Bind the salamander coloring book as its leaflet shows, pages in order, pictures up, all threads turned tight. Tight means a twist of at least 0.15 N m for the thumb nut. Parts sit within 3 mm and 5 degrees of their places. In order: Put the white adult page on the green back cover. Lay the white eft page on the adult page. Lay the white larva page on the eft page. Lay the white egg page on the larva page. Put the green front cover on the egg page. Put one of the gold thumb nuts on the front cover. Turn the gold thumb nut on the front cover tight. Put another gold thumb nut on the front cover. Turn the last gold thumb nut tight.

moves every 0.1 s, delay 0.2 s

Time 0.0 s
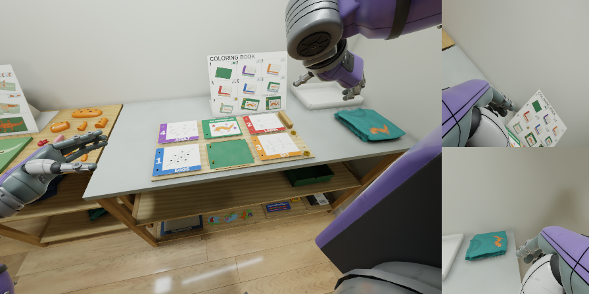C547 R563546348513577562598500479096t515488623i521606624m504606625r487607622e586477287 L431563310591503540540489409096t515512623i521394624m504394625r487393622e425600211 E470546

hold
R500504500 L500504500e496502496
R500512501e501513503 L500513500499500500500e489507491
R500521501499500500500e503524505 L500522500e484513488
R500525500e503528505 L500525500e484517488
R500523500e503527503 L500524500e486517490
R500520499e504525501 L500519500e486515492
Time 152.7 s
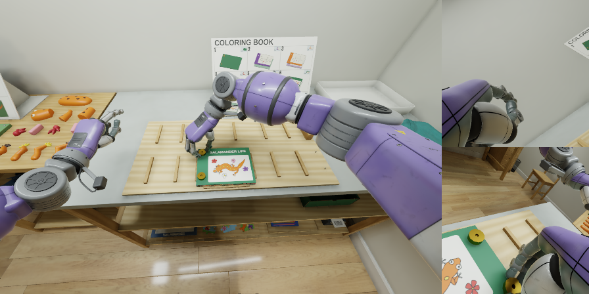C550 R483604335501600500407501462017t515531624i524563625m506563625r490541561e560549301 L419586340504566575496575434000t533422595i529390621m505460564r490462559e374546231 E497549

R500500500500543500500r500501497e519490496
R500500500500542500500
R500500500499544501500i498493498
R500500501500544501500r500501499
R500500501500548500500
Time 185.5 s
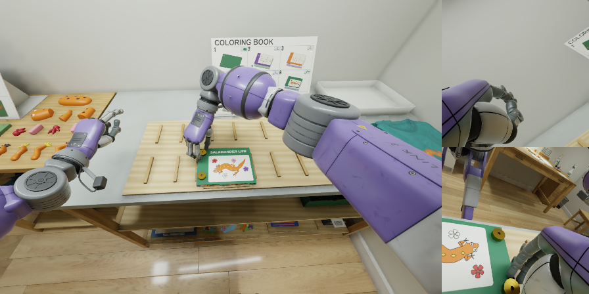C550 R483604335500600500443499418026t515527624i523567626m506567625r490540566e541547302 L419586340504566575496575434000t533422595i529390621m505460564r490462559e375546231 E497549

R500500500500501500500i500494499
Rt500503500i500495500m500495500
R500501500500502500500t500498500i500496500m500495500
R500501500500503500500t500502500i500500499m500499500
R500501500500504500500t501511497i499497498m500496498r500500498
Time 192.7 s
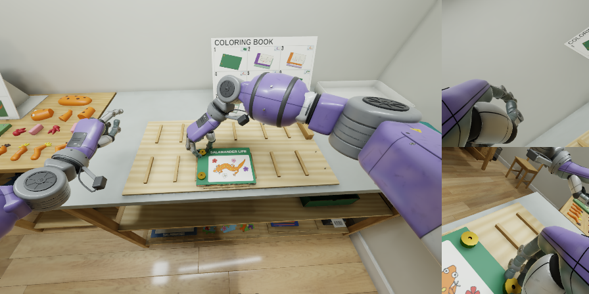C550 R484605335500600500405500468015t513532624i526561625m506562625r490542557e565548300 L419586340504566575496575434000t533422595i529390621m505460564r490462559e374546231 E497549

R501500500500542500500e515504494
R501500500500543500500e507518493
R501500500500545500500t510521492i496485494m500491496
R501500501501543500500
R500500501501536500500
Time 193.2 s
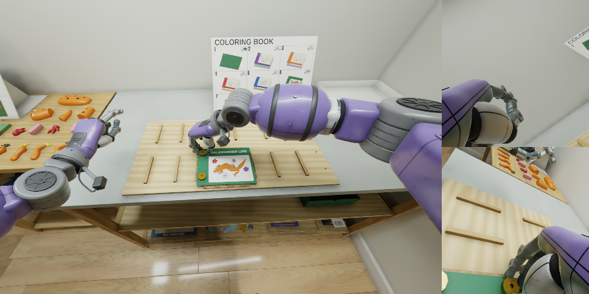C550 R484605334500600499410500543013t511533623i525562626m506560624r490543556e575547297 L419586340504566575496575434000t533422595i529390621m505460564r490462559e375546231 E497549

R499499500501531500500i496484494m500494497
R500500500500529499500
R500499500500524499500
Rt511522492i496483494
R500499500501504499500
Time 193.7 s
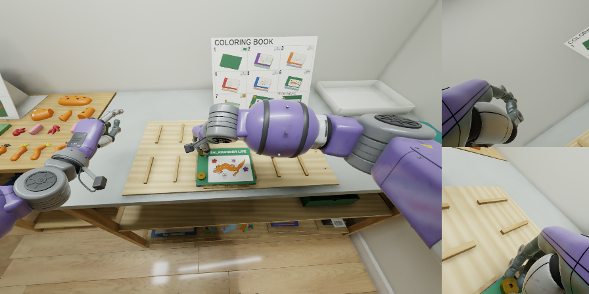C550 R484605335499600499458500591013t512533623i525562626m506559624r490543556e570554297 L419586340504566575496575434000t533422595i529390621m505460564r490462559e374546231 E497549

hold
hold
hold
hold
hold
R499499500t511522492i495482493m500494498
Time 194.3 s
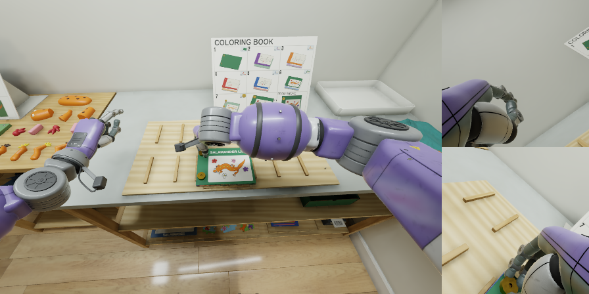C550 R484605335499600500468500595013t514532624i525563626m506558624r490543556e568555297 L419586340504566575496575434000t533422595i529390621m505460564r490462559e374546231 E497549

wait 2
R499499500500514500500e489500503
R499499499500526500500
R499499499500522500500
hold
Rt513523491m500495497
hold
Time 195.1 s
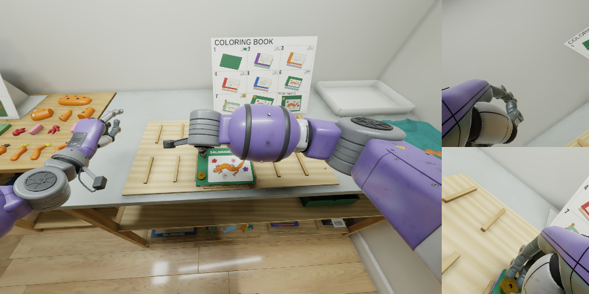C550 R484604334499600500491500600014t513532624i524563626m506558624r490543556e562557298 L419586340504566575496575434000t533422595i529390621m505460564r490462559e375546231 E497549

R500500500500503500500
R500500500500515500500
R499499500499525500500
R497499499500521500500t513523491m499499500
hold
